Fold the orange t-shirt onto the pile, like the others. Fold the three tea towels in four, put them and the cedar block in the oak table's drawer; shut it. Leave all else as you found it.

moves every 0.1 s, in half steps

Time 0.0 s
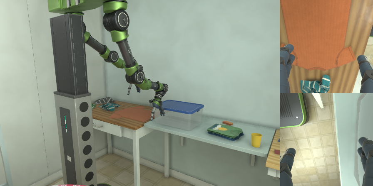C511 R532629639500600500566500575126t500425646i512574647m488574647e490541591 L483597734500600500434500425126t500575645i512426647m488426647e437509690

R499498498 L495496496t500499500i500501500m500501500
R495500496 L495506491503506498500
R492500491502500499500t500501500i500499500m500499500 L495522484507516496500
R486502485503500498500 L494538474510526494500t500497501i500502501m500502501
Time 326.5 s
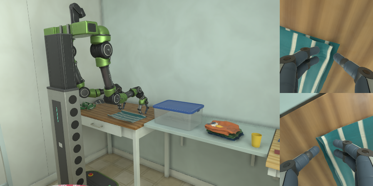C511 R505643716501600500416500445028t500477646i512522647m488522646e443587634 L450643763500600500549500587028t500523645i512478647m488478647e369586701

R497454499 L499454498
R497472499
L497490499
hold
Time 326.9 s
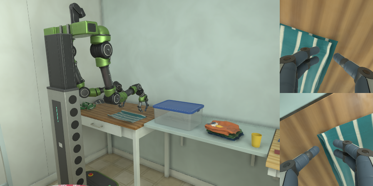C511 R505637716501600500416500445028t500477646i512522647m488522646e443587634 L450637763500600500549500587028t500523645i512478647m488478647e369586701

hold
hold
R485518521495498508500 L508518502491500505500
R471536538489496516500 L516536504485500509500
R473550540486496523500 L516552507477498512500
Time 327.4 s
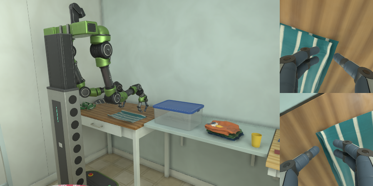C511 R503639719497600498417496445028t500477646i512522647m488522646e445586637 L451640763498600496549504587028t500523645i512478647m488478647e371585702

R482552525486498523500 L507552503478498511500
R487540501 L493540492484500508500
R483522482 L481522476
R475508470 L474506469498500501500
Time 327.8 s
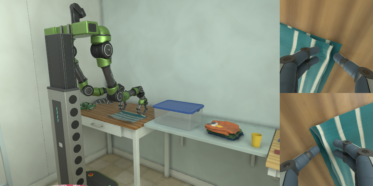C511 R501647721487599491418485445028t500477646i512522647m488522646e448585642 L451647763493599486548516586028t500523645i512478647m488478647e375584706

R474500469 L472500465
R480506479 L478506476
R491512489 L491514489
R500518500 L502520503
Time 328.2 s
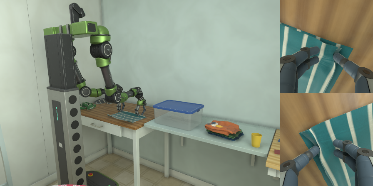C511 R497648717488599492418485444028t500477646i512522647m488522646e445586638 L447648758493599486547516587028t500523645i512478647m488478647e371585703

R505518504 L509518511
R503512505 L509512511
L503502505
R500492500 L501490502
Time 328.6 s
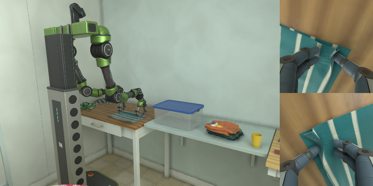C511 R498650718487599491418485445028t500477646i512522647m488522646e446586639 L449651760492599486547516587028t500523645i512478647m488478647e373585704

R500478500 L500478500
R500454500 L500454500
R500436500 L500436500
R499444498 L500444500
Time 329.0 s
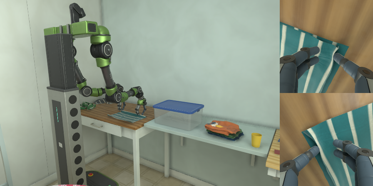C511 R498645718487599491418485445028t500477646i512522647m488522646e446586639 L449645760493599486547516587028t500523645i512478647m488478647e373585704

R499466498 L499466498
hold
hold
hold
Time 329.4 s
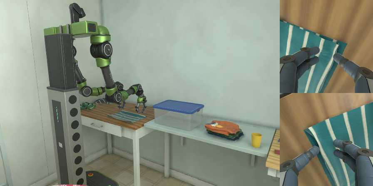C511 R498641718487599491418485445028t500477646i512522647m488522646e446586639 L449641760493599486547516587028t500523645i512478647m488478647e373585704

hold
hold
R520516498504494491500t500503500i500497500m500497500 L502516511510508497500t500497500i500503500m500503500
R540532497509488483500t500506498i500496499m500497499 L507532519518514491500t500495499i500504499m500504499
R539544495513488478500t500503500i500497500m500498500 L506546518522514487500t500497500i500503500m500503500
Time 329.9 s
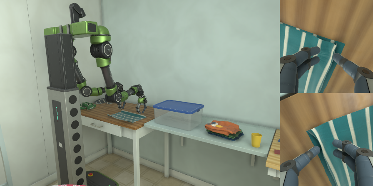C511 R501643718491599493419489442024t500479645i512520647m488520646e446586638 L450643762494599490550512586024t500521645i512480646m488480646e372585704

R524544497516494481500t500505498i500496499m500497499 L503546510521510485500t500495499i500504499m500504499
R508538498513498487500t500513495i500489497m500490497 L499538503514504489500t500487495i500511497m500511497
R502528499t500501500i500499500m500499500 L497528499t500497500i500502500m500502500
R499518498t500508497i500493498m500493498 L497518499t500490497i500508498m500508498
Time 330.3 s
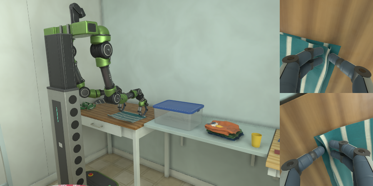C511 R504649718500600500420500439008t500488642i512513645m488514644e444587635 L450650763500600500554500584007t500511642i512487645m488487645e369586701

Rt500494503i500504502m500503502 L500508500t500507503i500496502m500496502
hold
Rt500497503i500501502m500500502 Lt500506503i500496502m500496502
Rt500503499i500497499m500498499 Lt500496499i500503499m500503499
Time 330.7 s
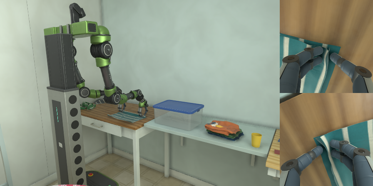C511 R504651718500600500420500440015t500484645i512515646m488516646e444587635 L451651764500600500554500584015t500517645i512484646m488484646e369586701

Rt500501500i500499500m500498500 Lt500498500i500502500m500502500
Rt500507497i500494498m500494498 Lt500492497i500506498m500506498
Rt500500501i500498501m500499501 Lt500499501i500501501m500501501
Ri500499500 Lt500498500i500502500m500502500
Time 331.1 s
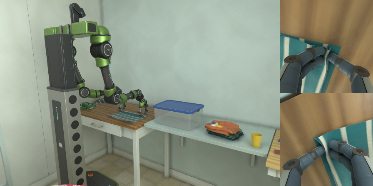C511 R504651718500600500420500439006t500489643i512511646m488512645e444587635 L450651763500600500554500584005t500511644i512489645m488488645e369586701

Rt500508497i500493498m500494498 Lt500490496i500508497m500508497
Rt500519490i500485493m500485493 Lt500480490i500516493m500517493
Rt500523487i500482491m500481491 Lt500479488i500517492m500517492
Rt500497502i500501501m500502501 Lt500485492i500513495m500513495
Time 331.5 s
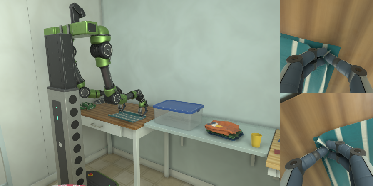C511 R504651718500600500420500439000t500494641i512507644m488507644e444587635 L450651763500600500554500584000t500506642i512493644m488493644e369586701

Rt500505498i500494498m500496499 Lt500488494i500510496m500510496
Rt500513494i500488495m500489496 Lt500490495i500509497m500509497
Rt500516491i500485493m500486494 Lt500487493i500510495m500511495
Rt500517490i500484492m500486493 Lt500483490i500514493m500514493
Rt500517490m500486493 Lt500482490i500515493m500515493
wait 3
R499498498501500497500 L497498499502500499500
R498494497508500493500 L496494498508500493500
R497490495515500486500 L495490496515500486500
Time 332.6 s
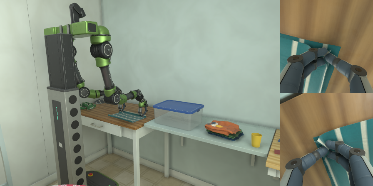C511 R504650718502600502420503439000t500494642i512507645m488506644e443587634 L450651764502600502554498584000t500506642i512494644m488493644e368586701

R493486492522500482500 L494488494521500480500
R492486491524500478500 L493486492524500478500
R493486492524500478500 L493486492524500478500
R494488494524500478500 L495486491524500478500
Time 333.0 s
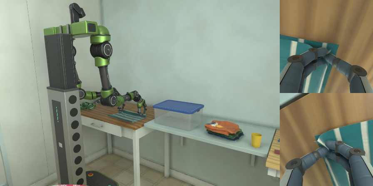C511 R504648717513598515422520441000t500494642i512506645m488506644e438589626 L450648763513598515553480583000t500506642i512494644m488493644e361589695

R494488494524500478500 L494490494524500478500
R494490494526500477500 L494492494524500478500
R495494491526500477500 L494494494526500477500
R495496491526500477500 L494496494527500479500
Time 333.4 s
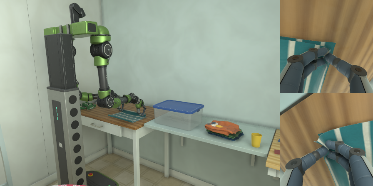C511 R503647717525592529425538445000t500494642i512506645m488506644e433590618 L449647762525593528549462579000t500506642i512494644m488493644e353590690

R495500491524500478500 L494498494527500479500
R494500494524500481500 L494500494524500481500
R495502496517500485500 L497502495517500485500
L498500497
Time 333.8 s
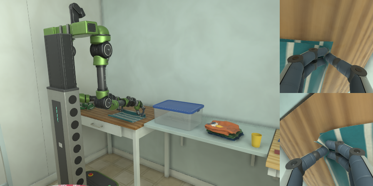C511 R503647716534585539430551451000t500494642i512506645m488506644e430590612 L449647762534585540545448573000t500506642i512494644m488493644e348590687

hold
hold
hold
hold
R503496501t500515492i500486494m500488495 L499496503t500484491i500513494m500513494
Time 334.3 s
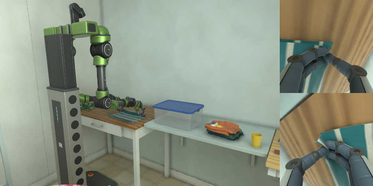C511 R503647716535585540430552451000t500494642i512506645m488506644e430590612 L449647762535585540544447573000t500506642i512494644m488493644e348590687

R505492504t500505498i500495498m500496499 L503494505t500494497i500504498m500504498
R508492505t500494502i500505501m500506501 L505492509t500506502i500494501m500495501
R508492505t500489503i500509502m500509502 L505492509t500511503i500491502m500491502
R508492505t500484504i500514502m500514502 L502492508t500516503i500486502m500486502
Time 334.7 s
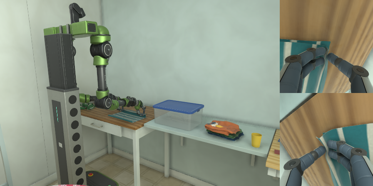C511 R504646717535585540430552451007t500487644i512512646m488512646e430590613 L450646763534585540544448573008t500513644i512488645m488488646e349590687

R505492504t500491502i500508501m500508501 L504492507t500509502i500492502m500492502
R504494502t500493501i500508501m500507501 L503494505t500507501i500493501m500493501
R503494501i500504500 L502492503t500503500m500497500
R499484498 L497484499
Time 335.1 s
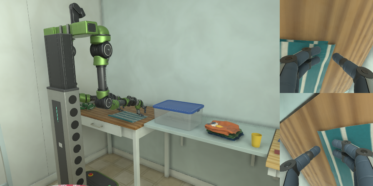C511 R505645718535585540430552451025t500478646i512521647m488520647e430590614 L451645764535585540544448573025t500522646i512480647m488480647e349590688

R497472495498500501500i500501500 L495472496498500501500
R496458493491500508500 L494458494491500508500
R496450493485500514500 L495450496484500512500
R496460498485498514500 L498460497484500512500
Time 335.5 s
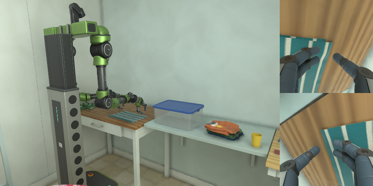C511 R505639717532588536428547449026t500478646i512521647m488521647e430590614 L450639764531588536546453575026t500522645i512479647m488479647e349590688

hold
R497492499
L498496497
hold
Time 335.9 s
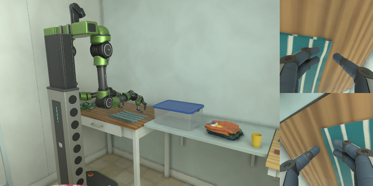C511 R504637717529590533427543447026t500478646i512521647m488521647e431590615 L450637763529590533547457577026t500522645i512479647m488479647e350590689

hold
R502504531494500506500t500501500i500499500m500499500 L534504506494500506500t500499500i500501500m500501500
R506512564487500510500 L571514513488500512500
R512528593483500515500 L602530523483500515500
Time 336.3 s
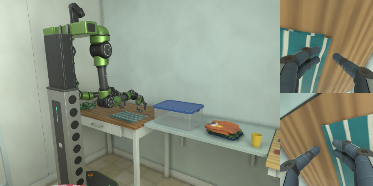C511 R505638722526592530426539445025t500479646i512521647m488520647e434590619 L456638764526592530549461578025t500521645i512480647m488480647e355589691

R515546598481500516500 L609546526481500516500
R512554579481500516500 L587552520481502516500
R507552551483500515500 L558552512483500515500
R500544523 L526542505487500510500
